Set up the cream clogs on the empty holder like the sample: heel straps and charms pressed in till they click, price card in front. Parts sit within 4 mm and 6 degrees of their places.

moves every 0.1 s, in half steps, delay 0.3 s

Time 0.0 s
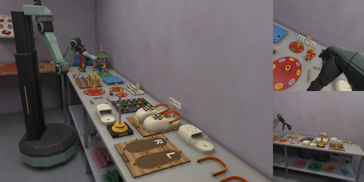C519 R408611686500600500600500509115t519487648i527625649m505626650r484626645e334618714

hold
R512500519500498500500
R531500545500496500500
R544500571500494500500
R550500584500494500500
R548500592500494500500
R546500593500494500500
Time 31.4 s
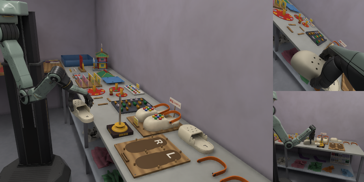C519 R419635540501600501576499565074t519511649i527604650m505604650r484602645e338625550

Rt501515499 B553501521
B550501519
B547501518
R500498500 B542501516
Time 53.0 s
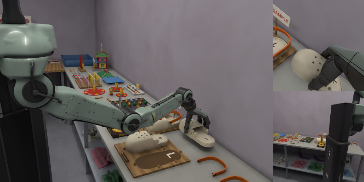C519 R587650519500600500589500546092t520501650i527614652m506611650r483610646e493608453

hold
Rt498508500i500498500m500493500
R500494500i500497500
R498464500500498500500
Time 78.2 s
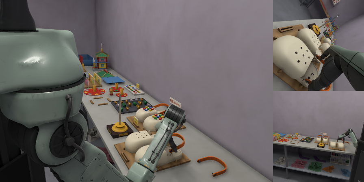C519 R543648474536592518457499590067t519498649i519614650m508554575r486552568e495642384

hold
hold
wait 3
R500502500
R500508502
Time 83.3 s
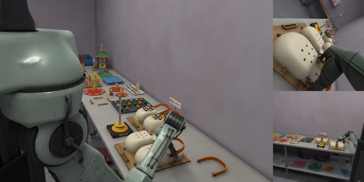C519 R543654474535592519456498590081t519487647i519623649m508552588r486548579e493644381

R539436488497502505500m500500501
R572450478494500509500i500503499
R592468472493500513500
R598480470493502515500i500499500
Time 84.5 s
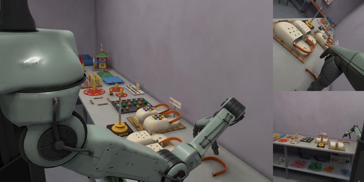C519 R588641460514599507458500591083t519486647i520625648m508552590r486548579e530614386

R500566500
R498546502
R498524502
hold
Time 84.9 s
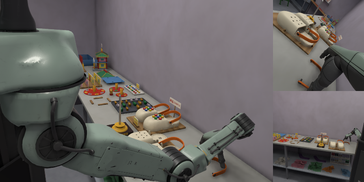C519 R592657458512599505458500591083t519486647i520625648m508552590r486548579e531613385

hold
hold
hold
hold
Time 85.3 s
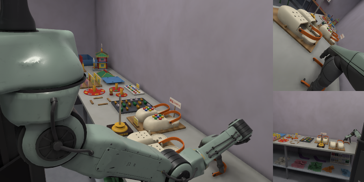C519 R592660458512599506458500591083t519486647i520625648m508552590r486548579e530615385

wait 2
R500510500
R500520500
R500522498
R500522500500502498500
R500522500
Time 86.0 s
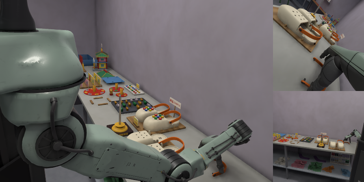C519 R592662458512599506458500591083t519486647i520625648m508552590r486548579e530615384

R500518500
R500510500
R500504500
hold
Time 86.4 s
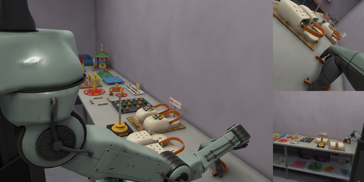C519 R592667458513599506459500591083t519486647i520625648m508552590r486548579e529616384

hold
Rt501507502i500492502
Rt501510502i500489502
Rt500509501
Rt500504501i500495501
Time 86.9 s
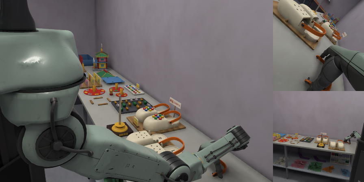C519 R592667458513599506459500591081t519488648i520623649m508552590r486548579e529616384

Rt500508502i500491502m500500498r500500498
Rt500512503i500486503m500499496r500500496
R500500498t500514503i501485503
R500494498t500514502i501485502m500500496r500500496
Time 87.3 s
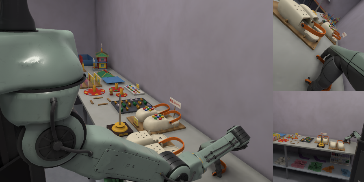C519 R592667458513599506458500591074t519492649i519619649m508552589r486548579e529616384

R500484500i501486502m500500496r500500497
R500466502m500500496r500501497
R500450500m500500496r500501497
R500450500
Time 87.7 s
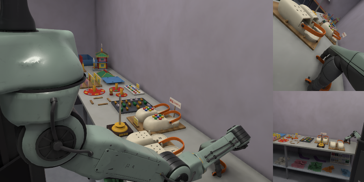C519 R592665458513599506459500591069t519495649i520615650m508552584r486548574e529616384

R500460500m500500496r500501497
R500478500
Rt500511501i500489501m500501497r500501497
hold
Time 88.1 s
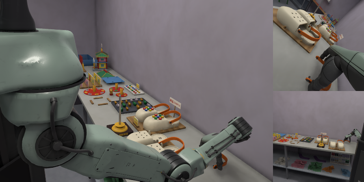C519 R592655458513599506459500591066t519497649i520613651m508552580r486550571e530615385

hold
R498462502m500501499r500501499
R491424506502500500500
R469418522503500496500t500510501i500490501m500501499
R443434539503500495500
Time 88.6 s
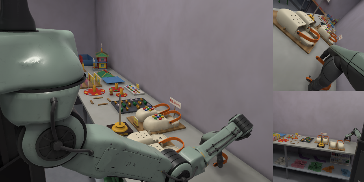C519 R592654458513599506459500591064t519499649i520611651m508553577r486551568e531614385

R425460554504500493500
R415484562504500491500
R413500563504500491500
R411506561504500491500
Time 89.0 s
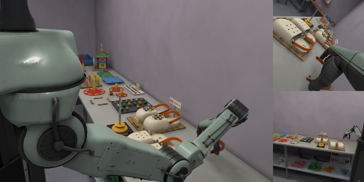C519 R583637465517598508459499591063t519500650i519610651m508554576r486551567e526616389

R411508561506500491500
R411508563506500491500
R413508561506500491500
R413506561506500491500
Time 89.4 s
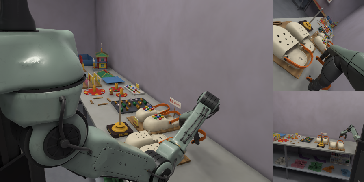C519 R564637479524596511459500591062t519500650i519610651m508554576r486551567e512624395

R411506561504500491500
R413508561504500489500
R425520554506500491500
R440532543505500495500
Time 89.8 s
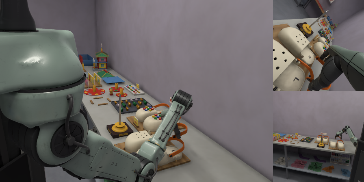C519 R545639493531594515459499591062t519500650i519609651m508554576r486551567e500629400

R466538524503500496500
R491538506
R500522500
hold
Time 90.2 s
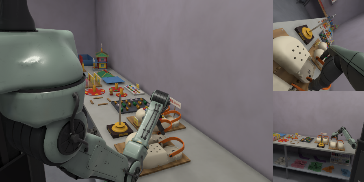C519 R530644504537591517459499591062t519500650i519609651m508554576r486551567e490632401

hold
R499504496502500498500
R499508494
hold
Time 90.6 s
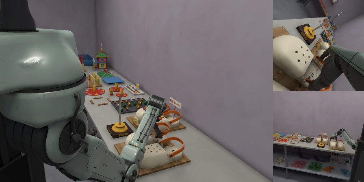C519 R529648504537591518459499591065t519499649i519611651m508554576r486551567e490633400

hold
hold
hold
hold
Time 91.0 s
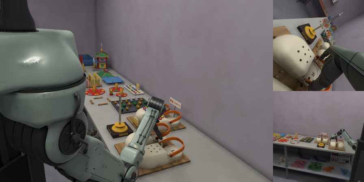C519 R529649504538591519459498591069t519496649i519614650m508554576r486551567e489635399

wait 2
R500502502
R500504502
hold
R500502500
R500508500
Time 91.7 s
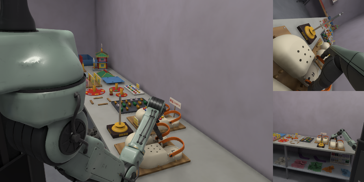C519 R529650504538591519459498591072t519494648i519616650m508554576r486551567e489635399

R498516500
R498520500
R500518500
R500510500
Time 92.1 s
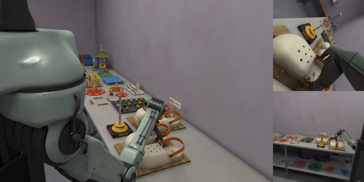C519 R529651504538591519459498591074t519493648i519617650m508554576r486551567e489635398

hold
hold
R500504498500498500500t501525503i501476502m500500501r500500501
R501508496t502531502i502470501
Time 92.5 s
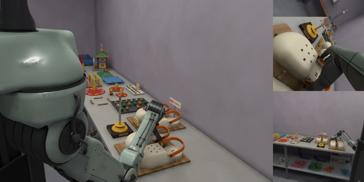C519 R529654504538591519459498591074t519492648i519617650m508554576r486551567e488636398

R503516496t502532502
R502526498500500502500
R500534498i502469502m500500499r500500499
R502542498
R502540500
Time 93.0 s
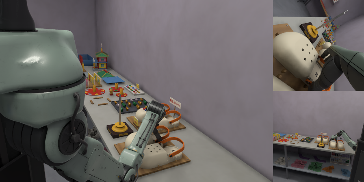C519 R529654504538591519459498591073t517494648i519617649m508554576r486551568e488636397

hold
R504522499
R504510499
R504500501
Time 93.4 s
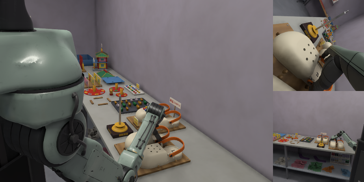C519 R529656504538590520459497591073t515494648i517617649m508554576r486551567e488637397

R502492498t503530502
R500490498
hold
hold
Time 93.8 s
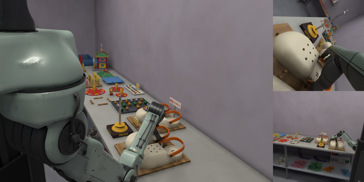C519 R529655504537591519459498591073t518494648i519618649m508554576r486551567e489636397

hold
hold
R502502500500498498500
R504504501500496498500
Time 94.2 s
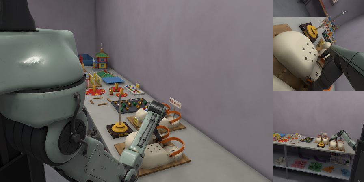C519 R529654504537591519459498591073t518494648i519618649m508554576r486551567e489636397

hold
Rt500523502i501476502
R500500500t500508501i500492501
Rt500499500i500501500
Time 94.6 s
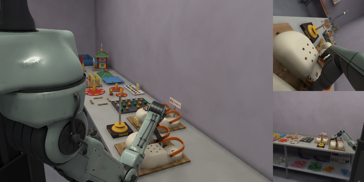C519 R530655504538591520457498590073t518494648i519618649m508554576r486551567e489636397

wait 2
Rt500500501i500500501
Rt500498500i500502500
Rt500495499i500505499m500499504r500499504
Rt501497499m500498508r500499506
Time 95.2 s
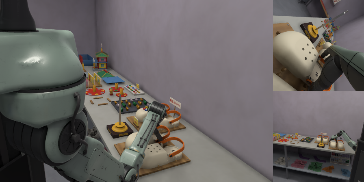C519 R530655504537591520457498590077t518491648i519620649m508554576r486551567e489636397

Ri500501500m500498509r500499507
Rt501497499m500500508r500499507
Ri500498501m500501506r500499506
Rt501497499r500499504
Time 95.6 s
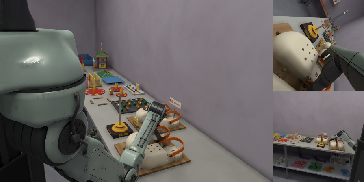C519 R530655504537591520457498590081t519489648i519625648m508552581r486550572e489636397

Rt501498499r500499502
Rt501499499m500500501r500499501
Ri500498500
Rt501501500i500498501
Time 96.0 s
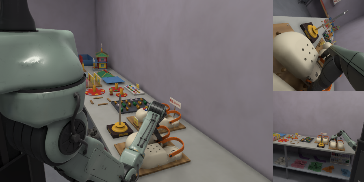C519 R530655504537591520457498590081t519489647i519624649m508553589r486549579e489636398

Rt501504501
Rt501505502
Rt499500501
hold
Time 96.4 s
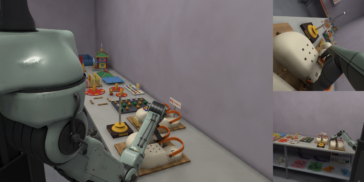C519 R530655504537591520457498590079t520490647i519623649m508553589r486548579e489636397

Rt499498500i501498501
hold
hold
Rt499500499
hold
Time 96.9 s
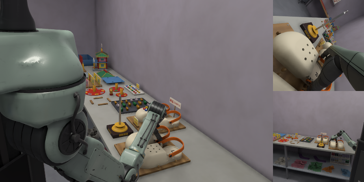C519 R530655504537591520457498590080t520489648i520624649m508553589r486548579e489636397

R500498500
R500482500t500500501
R500464500i500498501
R500456500
R500462500i499501499
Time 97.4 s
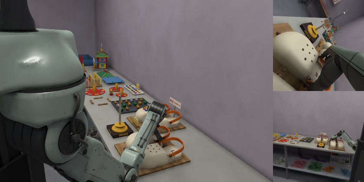C519 R530654504537591520457498590079t519489647i520623649m508553589r486548579e489635398

R500478500
R500494500
Ri500501500
hold
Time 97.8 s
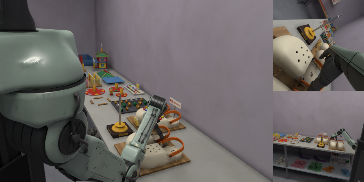C519 R530646504537591520457498590078t519489648i520621649m508553589r486548579e490633400

hold
hold
R516470499502508502500t500505500i500493501
R537440500503516507500t500509501i500490501
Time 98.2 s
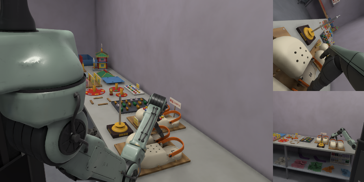C519 R530645504537591520457498590079t519489648i519623649m508553589r486548579e490633400

R555430501502524511500t500511500i500488500
R567438500501530513500t500510500i500490500
R571442501503532513500t500510500i500490500
R574444499506532511500t500510500i500490500
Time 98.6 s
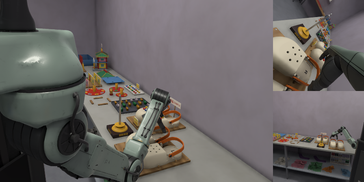C519 R537635504535592517468495595065t520498649i520612650m508553589r486548579e495628404

R572444499506532509500t500511500i500489500
R572446499506532509500t500510500i500489500
R567448500506530509500t500510500i500489500
R566452500506528509500t500510500i500489500
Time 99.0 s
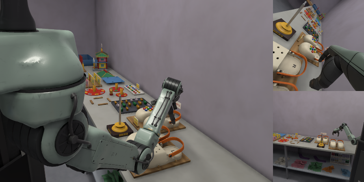C519 R553623504530595512493490599046t520511649i520599650m508553589r486548579e504618408

R553460499507524508500t500509500i501489500
R539468498505518503500t500510500i501489500
R520482500504510501500t500510500i500495500
Rt500511500i500495500
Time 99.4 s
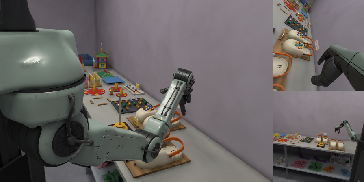C519 R567612504524596510515486598027t519523649i520585650m508553589r486548579e511609411

R500500500t500502499i500496499
Rt501509497i502486497m500500498r500501498
Rt500502500i500499500m499500500r500500501
Rt500504500i500498500r501500500 B500500496
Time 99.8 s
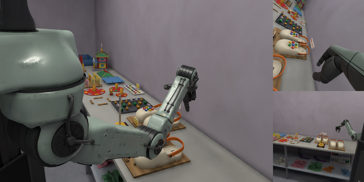C519 R570610504524596511520484597012t519534649i521577650m508553589r486548579e512608411

Rt501512497i502492497m500500498r500500498 B500500488
Rt500499501i500503501m500500501r500500501 B500500479
R503500496r500500501 B500500471
Rt499493502 B500500464
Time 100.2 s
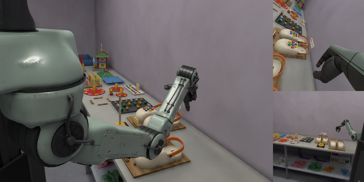C519 R572610502525596510521484596002t520540647i522570648m508553589r487548579e513608410

B500500458
Ri499501500 B500500452
B500500446
R500500498500502500500 B500500442
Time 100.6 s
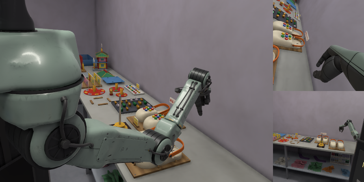C519 R588610487525596507531484594008t520537649i521575650m508553590r487548580e519608401

B500500439
R500498498 B500500436
B500500435
B500500436
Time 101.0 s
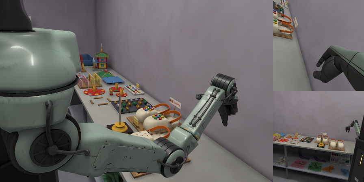C519 R611610458526596503548484586008t520537649i521576650m508553590r487548580e528608387

B500500437
B500500439
B500500442
B500500446
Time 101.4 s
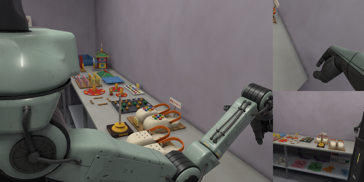C519 R629610421526596497565484575008t520537649i521576650m508553590r487548580e534608368

B500500451
R500500502 B500500457
B500500464
B500500472
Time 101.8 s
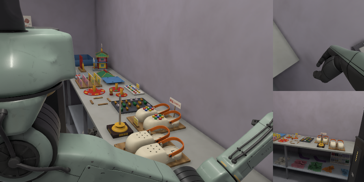C519 R639610388525596493576484563008t520537649i521576650m508553590r487548580e536608352

R498500502 B500500480
R497500504 B500500488
R499500504
B498500500
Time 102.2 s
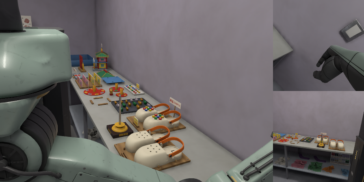C519 R642610370525596491582484555008t520537649i521575650m508553590r487548580e536608343

B495500500
B491500500
R498498502500498500500 B487500500
B484500500
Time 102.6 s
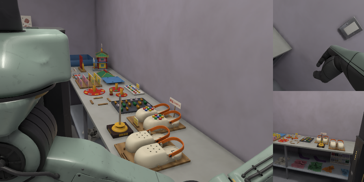C519 R642610369525596490582484555008t520537649i521575650m508553590r487548580e536608343

B481500500
B477500500
B474500499
B471500499
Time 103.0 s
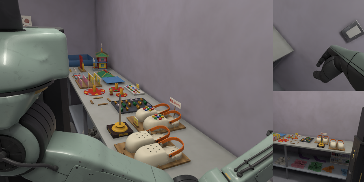C519 R639610375525596491582484555008t520537649i521575650m508553590r487548580e533608349

B467500499
B464500499
B462500499
B459500499
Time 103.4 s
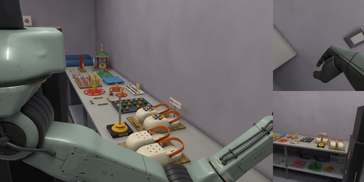C519 R633610387525596491582484555008t520537649i521575650m508553590r487548580e527608361

B456500499
B453500499
B451500499
B449500498
